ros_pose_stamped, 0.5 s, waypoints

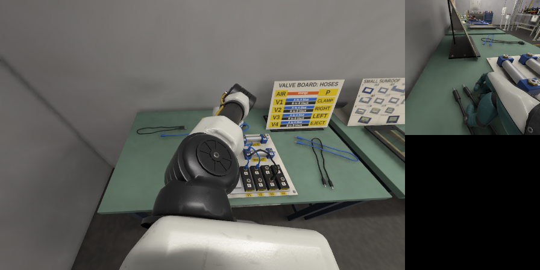R -185 -785 7, -19 -54 -82, -95 32 1, 21, tips 16 22 106, 17 72 108, 7 43 74, -10 40 66, -22 40 59. Base. Head -85 49. Camera -5 -85 680, 6 -65 -76, -100 -9 0
pose: {position: {x: -0.1848, y: -0.7845, z: 0.0073}, orientation: {x: 0.559, y: -0.774, z: 0.170, w: 0.245}}
gripper: {position: 0.0213}
thumb: {thumb_x: 0.0165, thumb_y: 0.0216, thumb_z: 0.1060}
index: {index_x: 0.0165, index_y: 0.0725, index_z: 0.1080}
middle: {middle_x: 0.0066, middle_y: 0.0434, middle_z: 0.0742}
ring: {ring_x: -0.0097, ring_y: 0.0402, ring_z: 0.0661}
little: {little_x: -0.0219, little_y: 0.0397, little_z: 0.0589}
base: {forward: 0.0000, left: 0.0000, turn_left: 0.000}
head: {pan: -1.482, tilt: 0.853}

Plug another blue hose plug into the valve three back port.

pose: {position: {x: -0.1847, y: -0.7850, z: 0.0116}, orientation: {x: 0.559, y: -0.774, z: 0.170, w: 0.245}}
gripper: {position: 0.0214}
thumb: {thumb_x: 0.0164, thumb_y: 0.0216, thumb_z: 0.1059}
index: {index_x: 0.0164, index_y: 0.0725, index_z: 0.1079}
middle: {middle_x: 0.0066, middle_y: 0.0439, middle_z: 0.0735}
ring: {ring_x: -0.0097, ring_y: 0.0403, ring_z: 0.0655}
little: {little_x: -0.0208, little_y: 0.0386, little_z: 0.0598}
base: {forward: 0.0000, left: -0.0001, turn_left: 0.000}
